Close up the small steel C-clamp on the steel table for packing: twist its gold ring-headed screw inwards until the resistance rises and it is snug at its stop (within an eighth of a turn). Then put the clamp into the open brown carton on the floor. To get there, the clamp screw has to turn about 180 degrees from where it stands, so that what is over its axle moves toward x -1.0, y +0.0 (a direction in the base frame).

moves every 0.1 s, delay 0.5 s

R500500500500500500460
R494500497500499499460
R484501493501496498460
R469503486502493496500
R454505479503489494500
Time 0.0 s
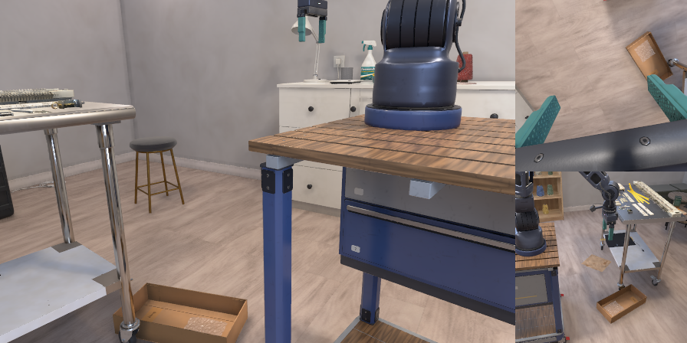C516 R545484577500600500434500424110e591352486

R443506473504487492460
R437507470504486491461
R434507470505485491500e483506524
R434507470504485491500e481508530
R433506470504485492500e478510533
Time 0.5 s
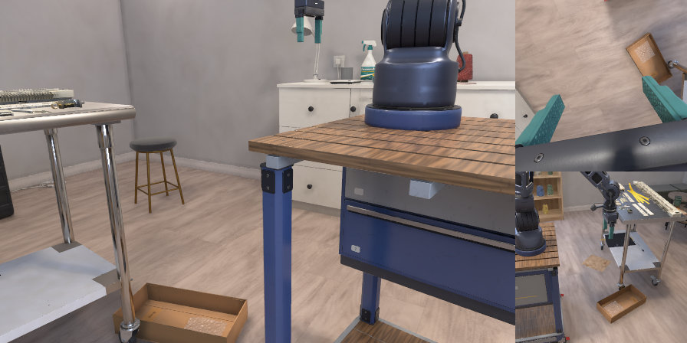C516 R540485575502600501438502422077e589352487

R433506470504485492500e473512535
R433506470504485492500e468514536
R434506470505485491500e463517536
R434506470505485491500
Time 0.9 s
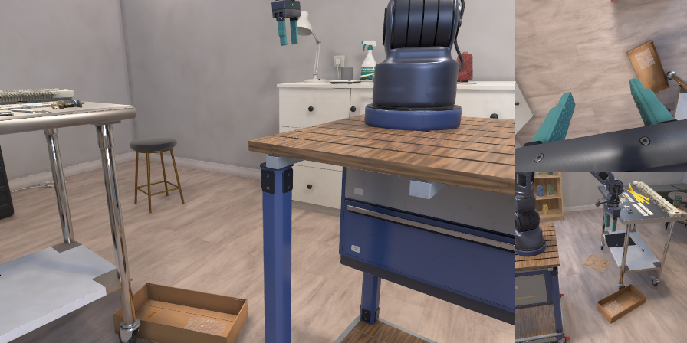C516 R523487568510599505449510415060e585353491

R434507470505485491500
R433507470504485491500
R433507470504485491500
R433506470504485491500e442528527
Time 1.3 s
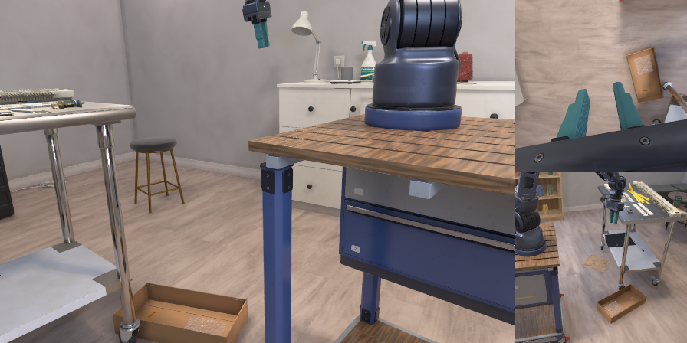C516 R502489560518598512465518408031e578357502

R433506470504485492500e440529523
R433506470504485492500e439531519
R433507470504485492500e436532513
R433507470505485491500e434534508
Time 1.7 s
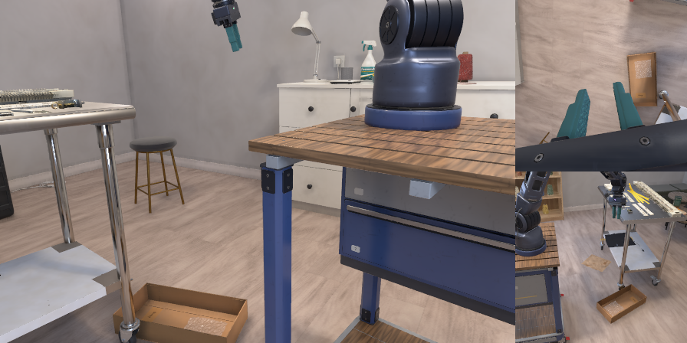C516 R481491552526595520482525405031e565363513

R432508471505485491500
R432508470505485491500
R432509471504484491500
R433510470504484491500e435540490
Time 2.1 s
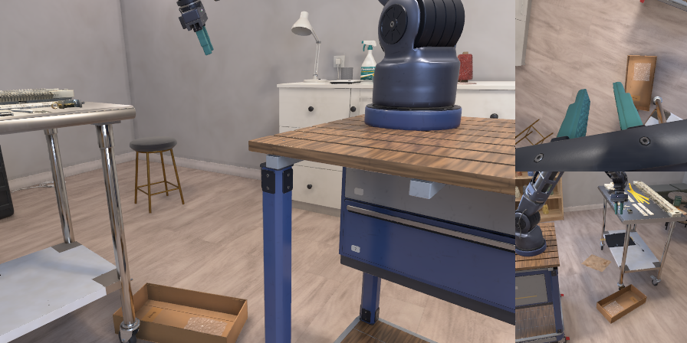C516 R460493544531591528500529404031e547371522

R433511471504484491500e436542487
R433512471505485492500e437543483
R433513471505485492500e438544478
R433514471505485492500e440545473
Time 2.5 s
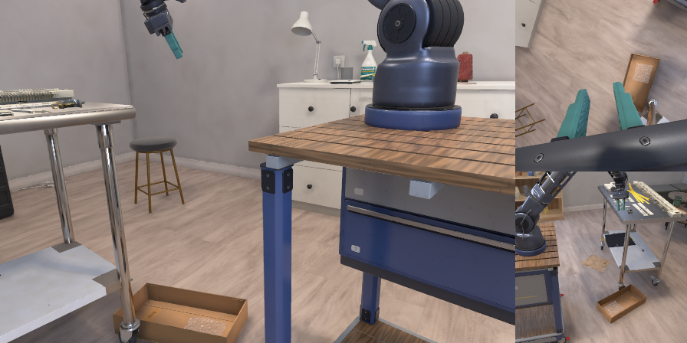C516 R438495536535586537518532407031e527382525

R433515470504485491500e441547469
R433516471504485491500e443549465
R433516471505485491500e445551462
R433517471505485492500
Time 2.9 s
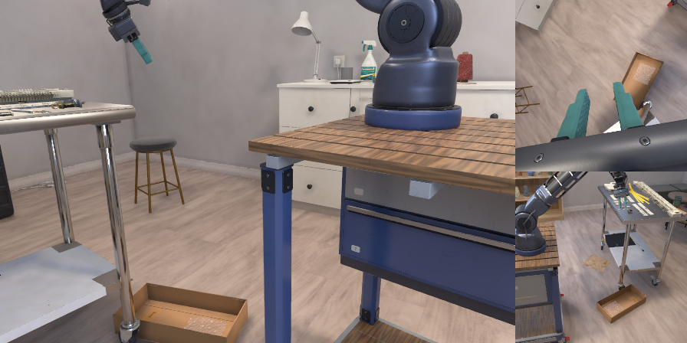C516 R417498528536581546537533413031e506395522

R434518471505484492500
R436519472504486493500
R440518474503489494500
R449516478e466552459
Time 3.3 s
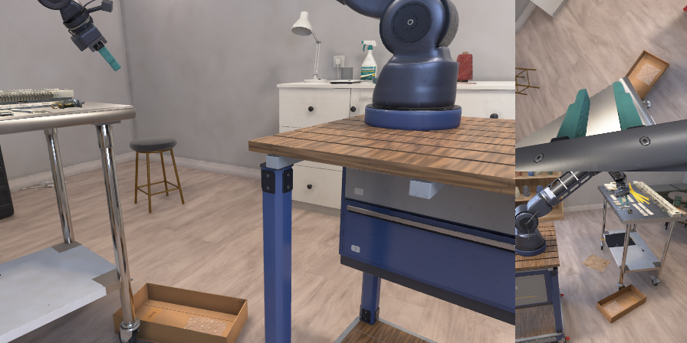C516 R396502520536576554553531421031e487409515

R459513482e473545466
R473510488501498500500e483533477
R485506493
hold
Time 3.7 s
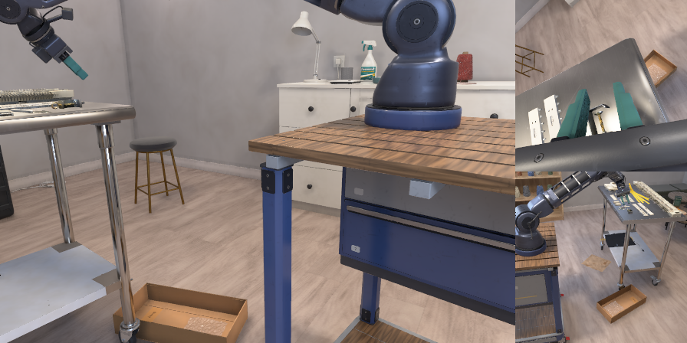C516 R372509511533570564569528433031e467430498

hold
hold
hold
R499510500500499500483
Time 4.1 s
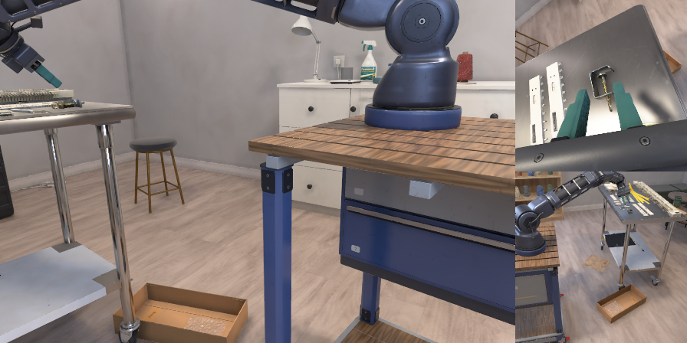C516 R360513506532568566572527436031e460442490

R499522501500497500500
R499533504500496500500
R499536507500496500500
R500531509500497500500
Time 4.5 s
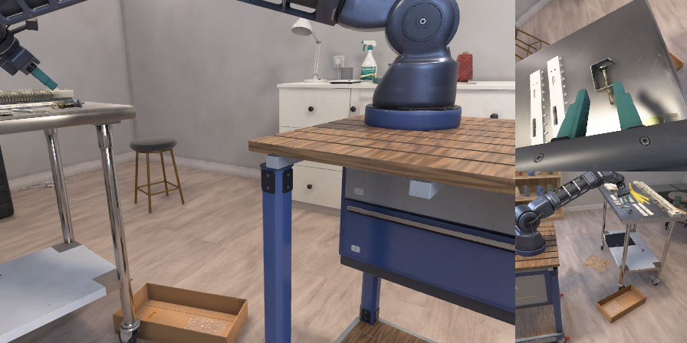C516 R359513506531568566573528437031e460442489

R500523508
hold
hold
R500501501
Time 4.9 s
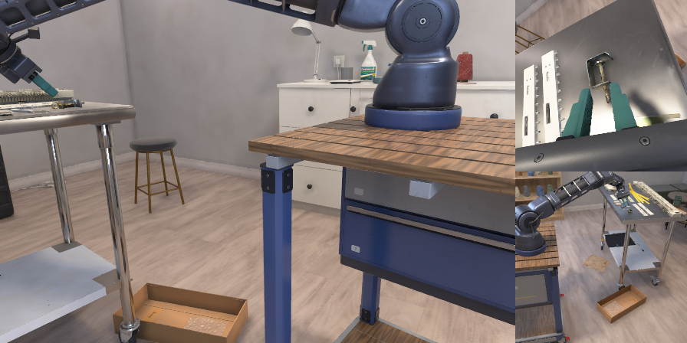C516 R359520506530568567574528439014e459444490

hold
hold
R500500500500500500486
hold
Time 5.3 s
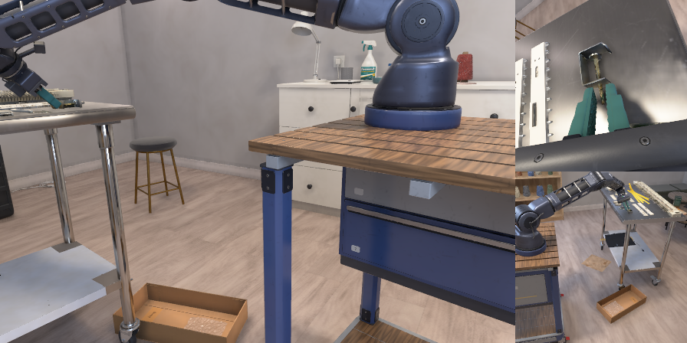C516 R359527509528568568576528441014e459447491

hold
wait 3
R501497501497500502500
R502492502492500506500e510484522
R503486504486500510500
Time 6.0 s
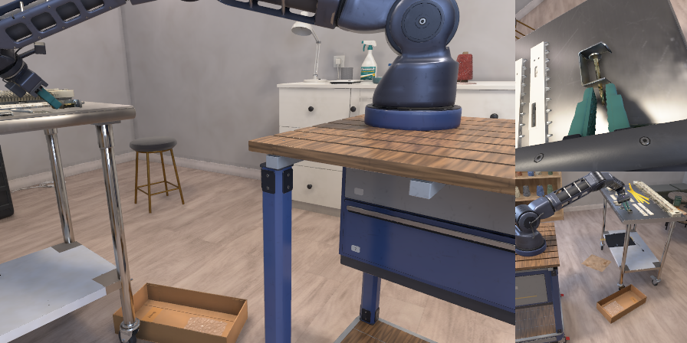C516 R359527509528568568576528441011e459447491

R503483506482500512500
R503483505480500513500
R503483505479500514500
R504485504479500514500
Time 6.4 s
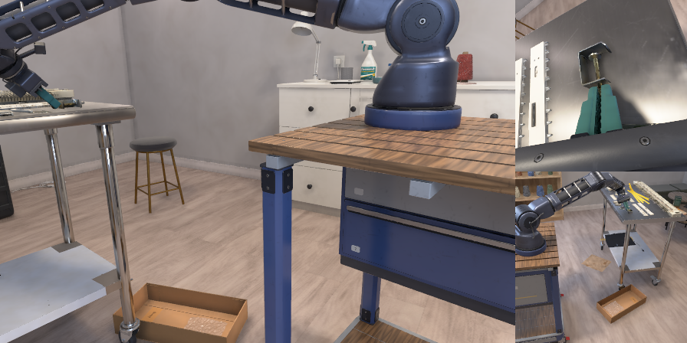C516 R359527509528568568576528441003e459447491

R504486504479500515500e532475549
R504487504479500515500e532480549
R503488505480500515500e533484549
R503489504479500514500
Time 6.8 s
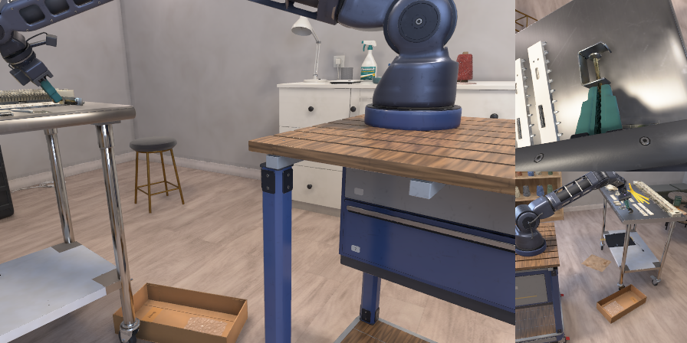C516 R359523510519580556572527436003e465438502

R503489504479500514500
R503491503479500514500
R503492503479500514500
R502493503480500515500
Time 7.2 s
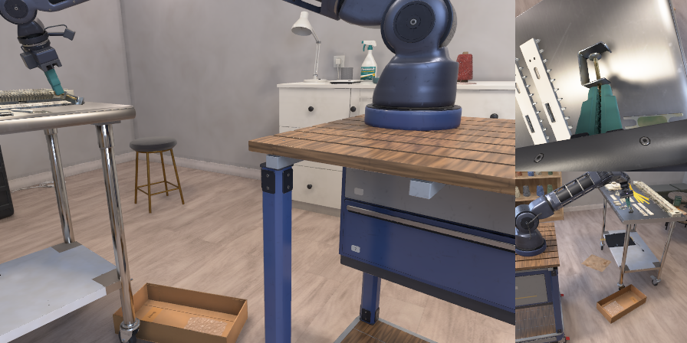C516 R361519511505593538568525431003e475430516

R502494503479500515500e533509547
R502495503480500515500e532515548
R502496502479499514500e531521548
R501497502479499514500e530525546
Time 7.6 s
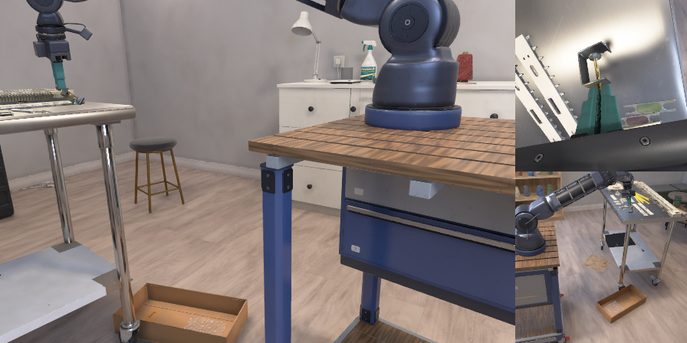C516 R362515513489598517564520426003e486426530

R501498502479500514500e529529544
R500499502479500515500
R500500501479500515500
R500500500480500514500
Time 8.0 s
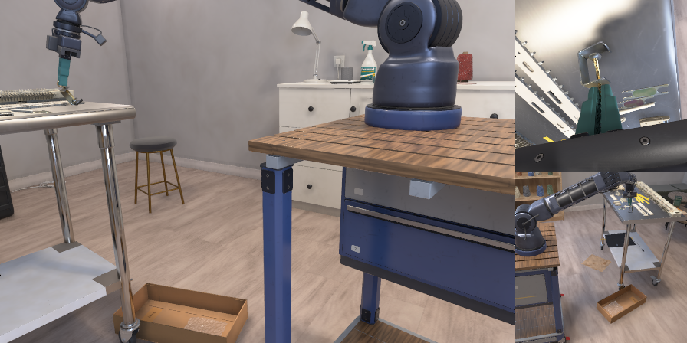C516 R362513513473596497561515422003e497427543

R500501500481500513500
R500502500485500511500
R501506500
R500506500
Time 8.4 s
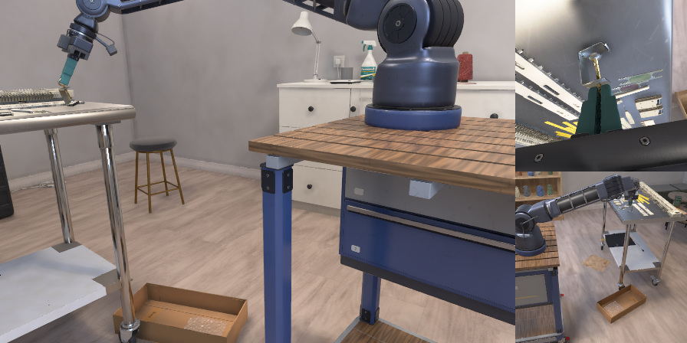C516 R363513514456586475559507420003e509438560

R500505500
hold
hold
R500500500500500500500
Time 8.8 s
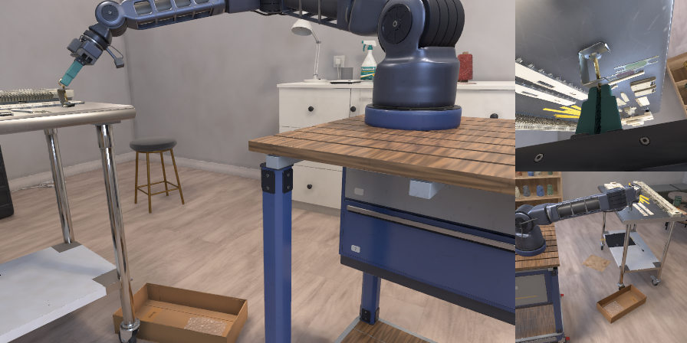C516 R362513514445574461559501419003e514448567

hold
hold
hold
R500500500500500500511
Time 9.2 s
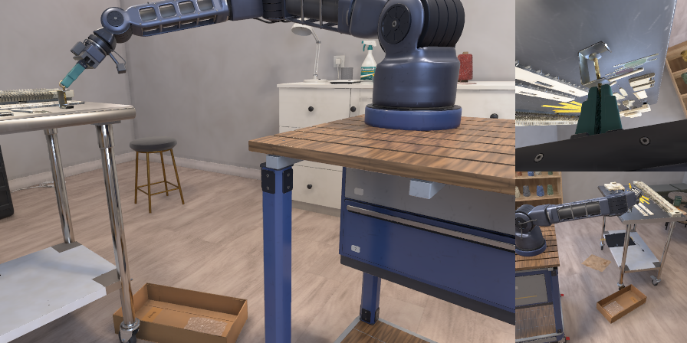C516 R363514514442570458559500419003e516452570

hold
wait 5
R500501499504500495500
R499502499509500489500
R499502499513500484500
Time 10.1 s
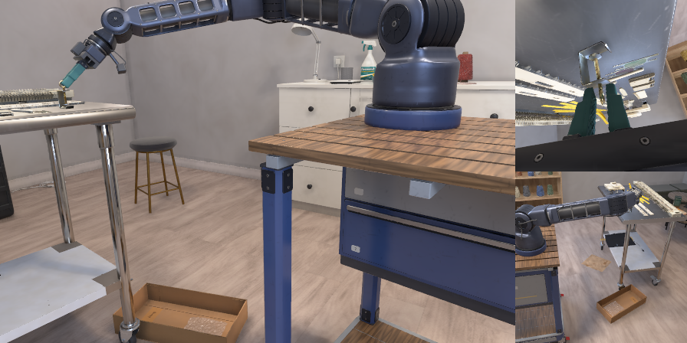C516 R363514514442570458559500419014e516452570

R499501499515500481500
R500499500516500480500
R500498499517500479500e466471457
R500498500517500479500
R500499500517500479500
R500500500517501480500
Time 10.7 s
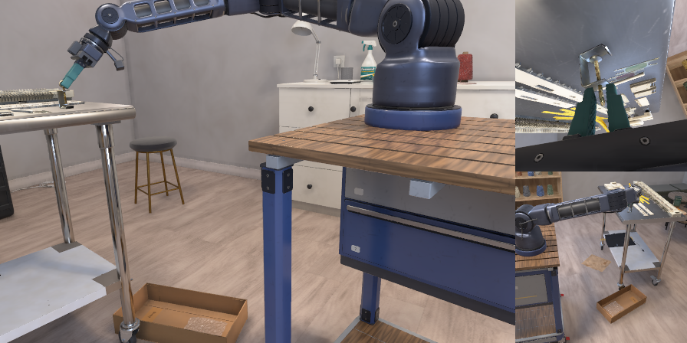C516 R362515514449577463559500419014e512446565

R500501500517500480500
R500500500516500482500
R500500500514500484500
R500500500510500488500
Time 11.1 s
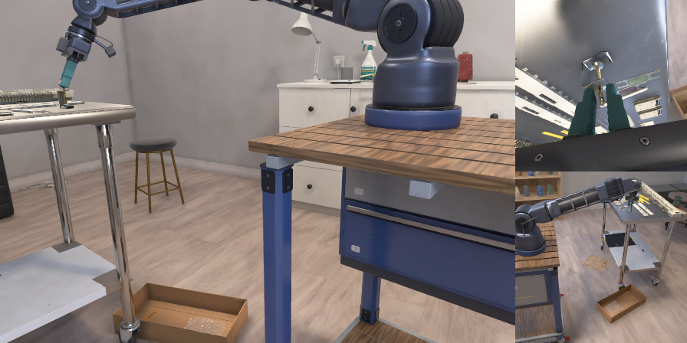C516 R362515514468592476559500419014e501437553

hold
hold
hold
hold
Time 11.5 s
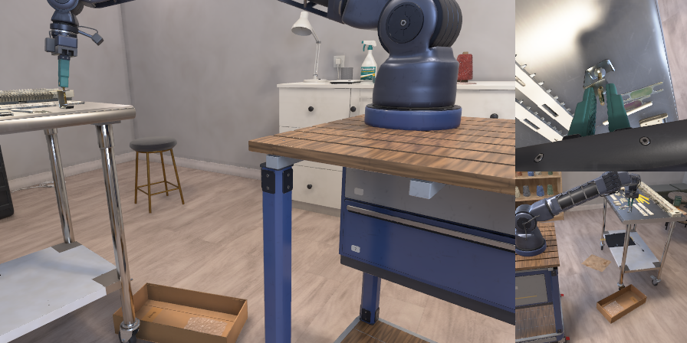C516 R362515514489599492559500419014e490433540

hold
hold
R500500499500500500486
hold
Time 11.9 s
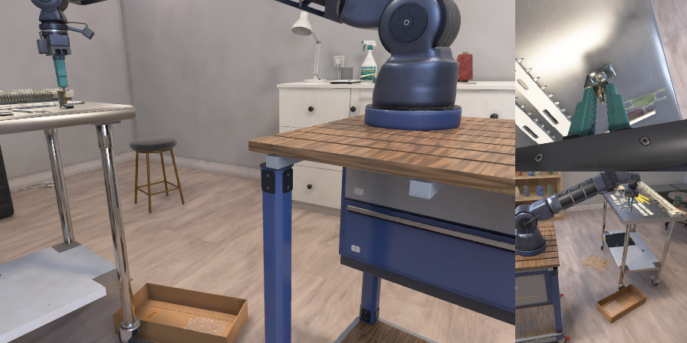C516 R362515514500600500559500419014e484433533

hold
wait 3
R500501500
R500504500
R500506500500509500500e500503502
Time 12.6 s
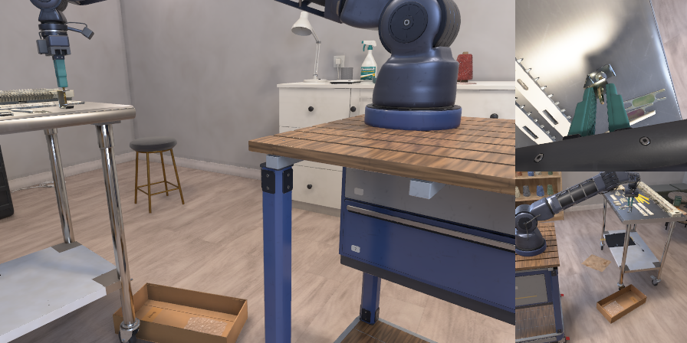C516 R362515514500600500559500419005e484433532

R500506500500530500500e500498498
R500506500500552500500e500492494
R501506500500568500500e499487489
R501506500500575500500e499484486
R501506500500578500500e499484485
R501506500500579500500e498484483
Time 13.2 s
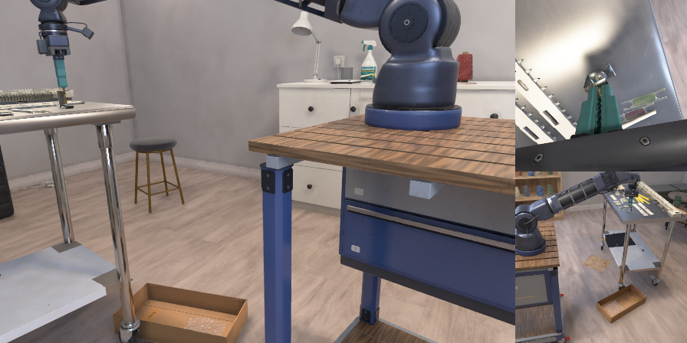C516 R362515514500600500556500417003e484433532

R501506500500579500500e498484482
R501506499500579500500e498484481
R501506499500579500500e497485480
R500506499500579500500e497486479
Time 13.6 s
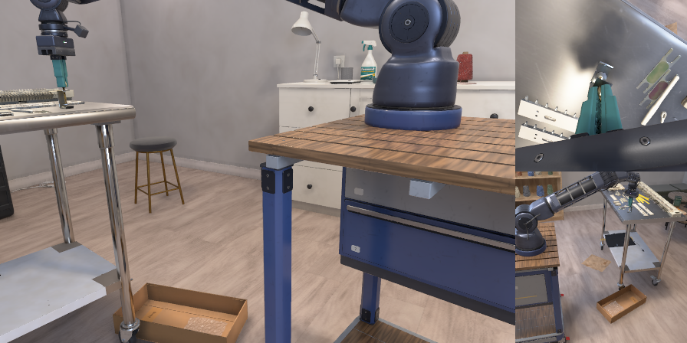C516 R362515514500600500491500400003e484430530

R500506499500579500500e496486478
R500506499500579500500e496487477
R500506499500579500500e496487477
R500506499500579500500e496488477
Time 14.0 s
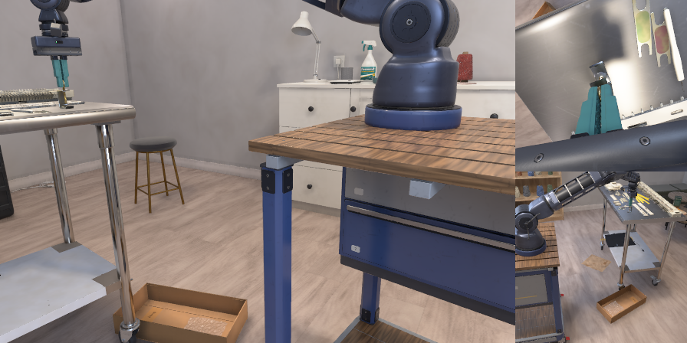C516 R362515514500600500420500440003e483424524

R500506499500579500500e496489476
R500506500500573500500e496490477
R500506500500559500500e496493481
R500506500500541500500
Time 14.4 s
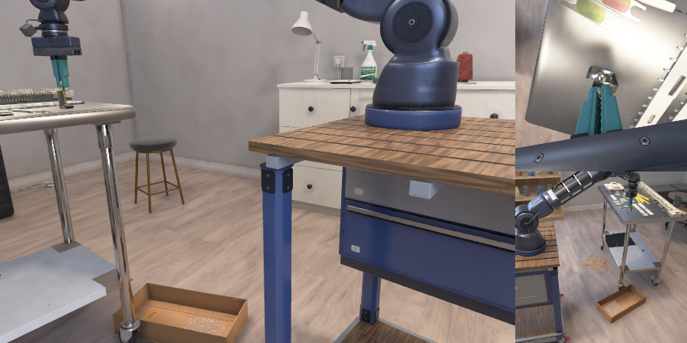C516 R362515514500600500402500519003e482419518

R500506501500524500500
hold
hold
hold
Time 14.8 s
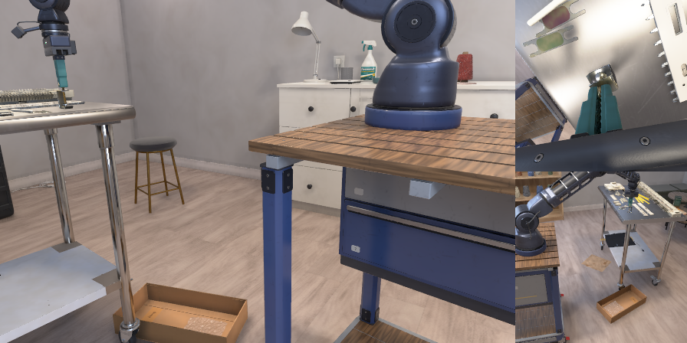C516 R362515514500600500446500584003e481415511

hold
R501494501
R504483502
R518471509
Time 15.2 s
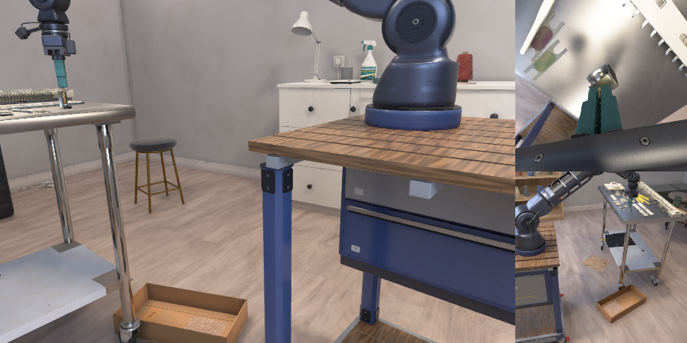C516 R362515514500600500470500595003e480414507

R533463516
R550471525e543455516
R561482529e549454519
R567493532e551457520
R569497532e551459517
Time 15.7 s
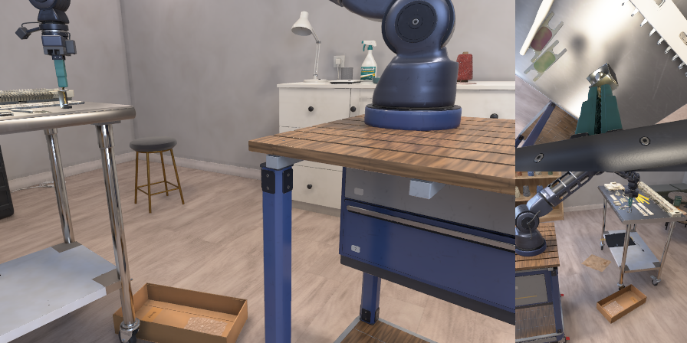C516 R363514514500600500471500596003e481413507

R570499532e550462515
R570499533e550465513
R570499533e549467511
R569499533e549469509
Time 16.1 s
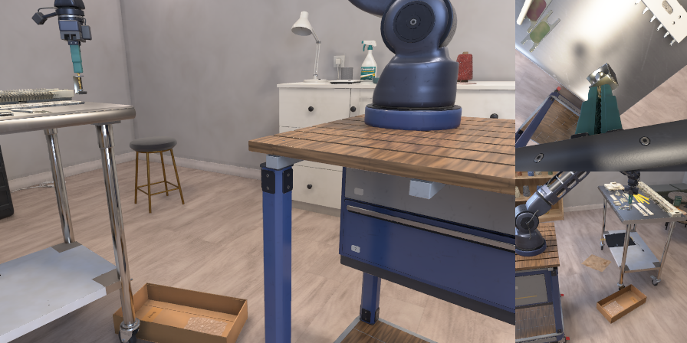C516 R375505519500600500471500596003e492401510

R569500533e548471507
R570501532e547473505
R569505532e544476505
R568510532e541480505
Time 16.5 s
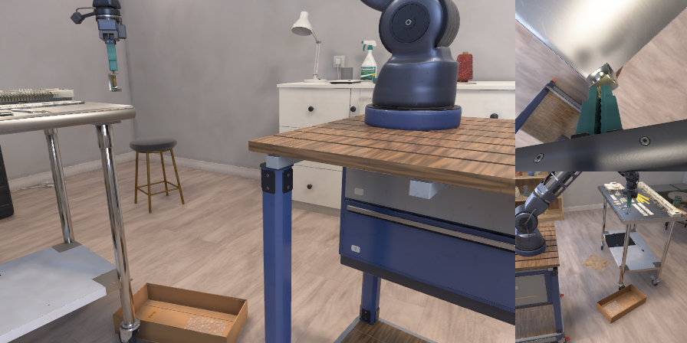C516 R397505528500600500471500596003e508388514

R565521531e534487508
R561531529e526493511
R553544525e514501516
R545554521e503509520
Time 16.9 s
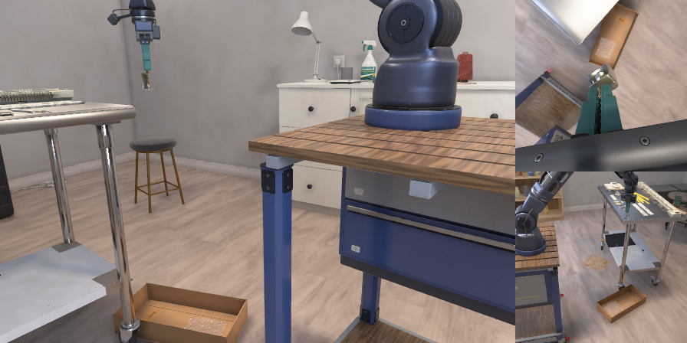C516 R419505537500600500471500596003e523379516

R534563516e491518523
R525569511e481525525
R516572507e473530525
R511575505e467535525
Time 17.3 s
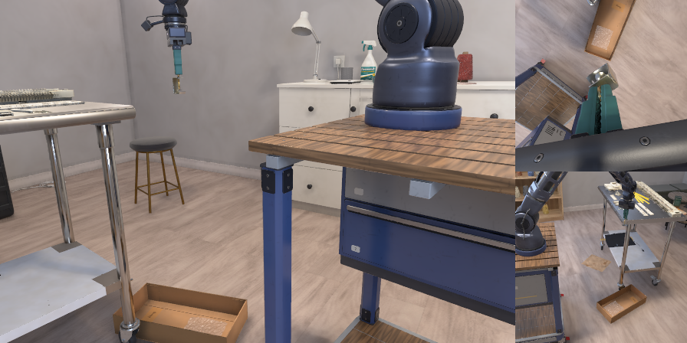C516 R440510546500600500471500596003e535374517

R507575503e463539523
R506576502e461542521
R505576502e460544519
R505576502e456545513
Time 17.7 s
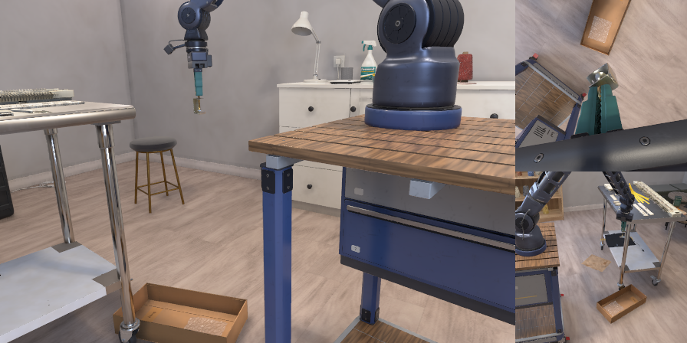C516 R453531551500600500471500596003e532380526

R505576502e453547508
R505576502
R505576502
R505575503e455554504
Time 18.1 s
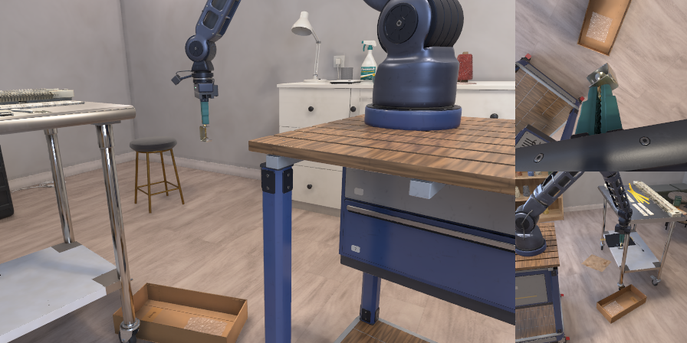C516 R455551553500600500471500596003e524389532

R505575502
R505575502
R505576503
R506576502
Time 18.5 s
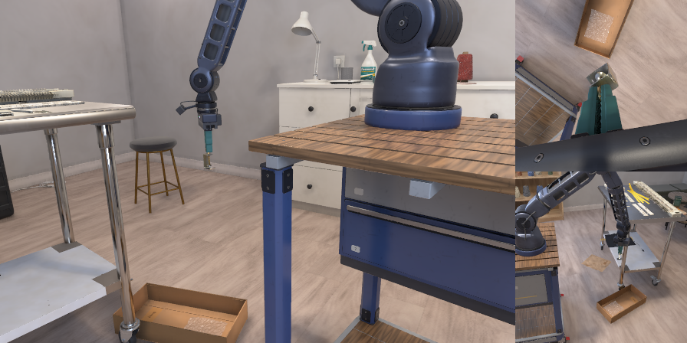C516 R457575553500600500471500596003e510404537

R505576503
R505576502
R504576502
R504576502
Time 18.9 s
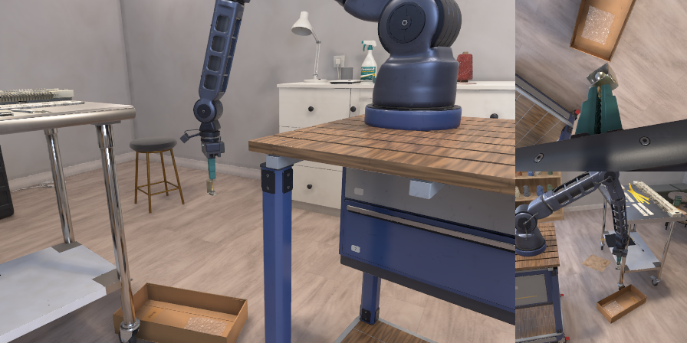C516 R458598554500600500471500596003e497421540

R503576501e485572506
R504576501e489573505
R504576501
R503576501
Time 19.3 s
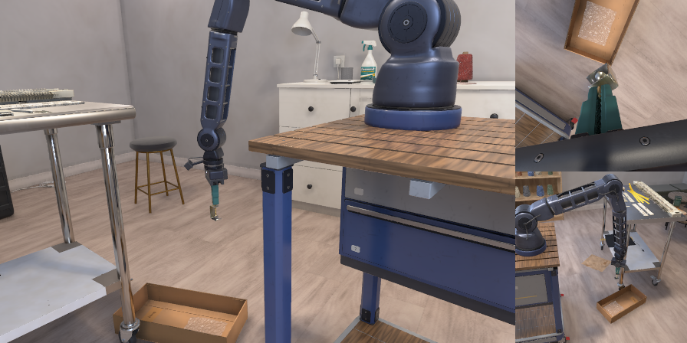C516 R460622554500600500471500596003e488442542

R503576501
R502576501
R502576501
R502575501
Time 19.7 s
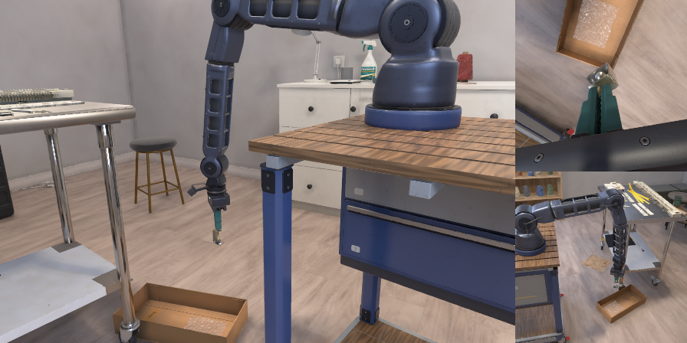C516 R461646555500600500471500596003e483464545

R501572501
R501568500e514570497
R501558500
R501547500
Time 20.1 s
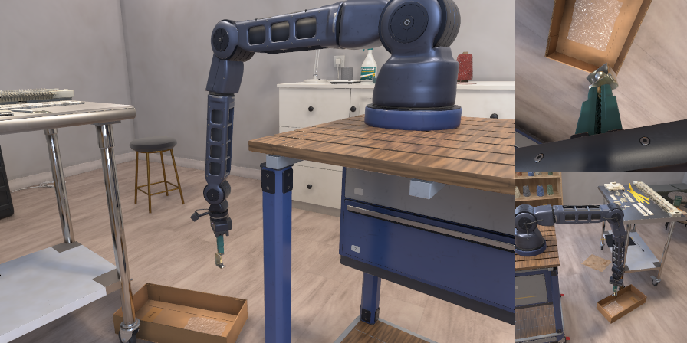C516 R462670555500600500471500596003e482487545

R501530500
R500516500
hold
hold
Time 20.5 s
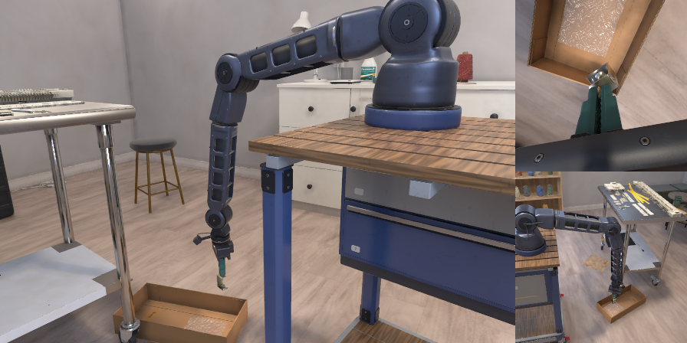C516 R462693556500600500471500596003e484511544

hold
hold
R500519500
R500538500
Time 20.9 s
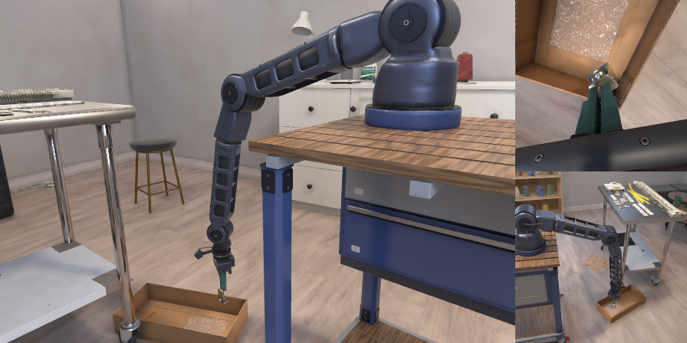C516 R463705556500600500471500596003e487524543

R501558500
R500563500
R500556500
R500544500e525552488
R500529500
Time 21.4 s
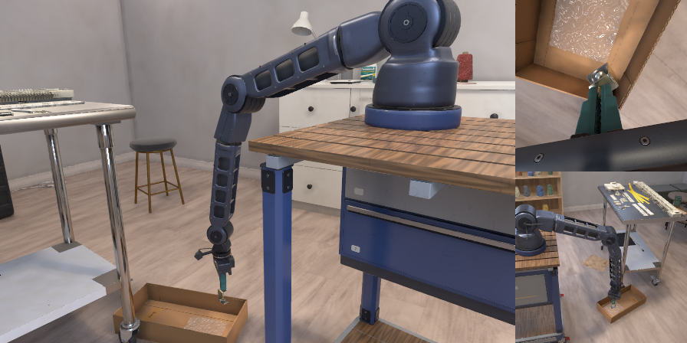C516 R462706556500600500471500596003e488525543

R500518500
R500509500
hold
hold
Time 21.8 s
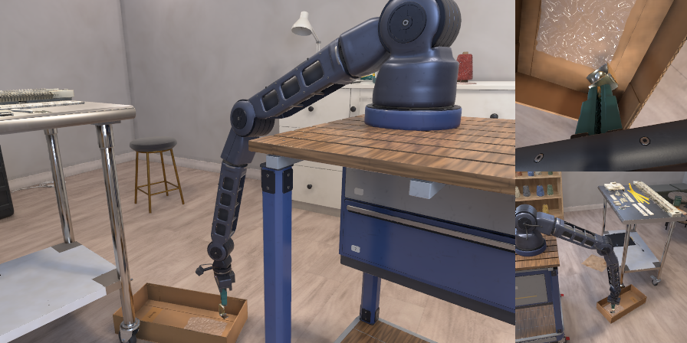C516 R463724556501600500471501596003e495545539

hold
hold
R500501500
R500503500
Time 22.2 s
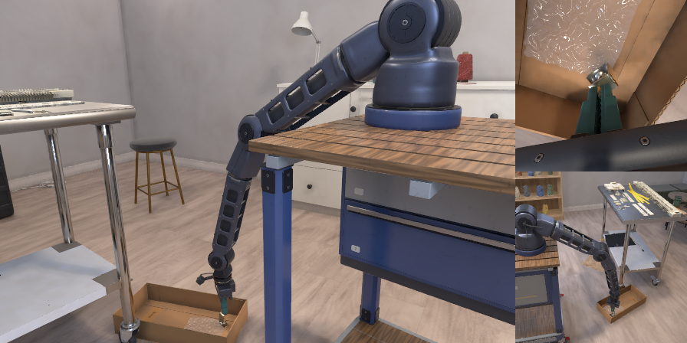C516 R462731556500600500471500596003e500554537

R500505500
R500500500
hold
hold
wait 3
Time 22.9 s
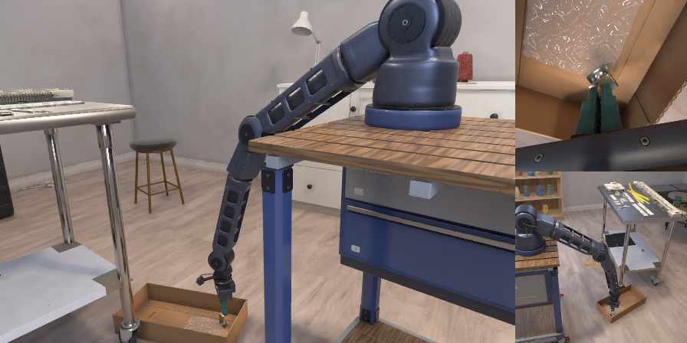C516 R462732556500600500471500596003e500555537

R500500500500500500521
hold
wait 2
R500497500
R500486500
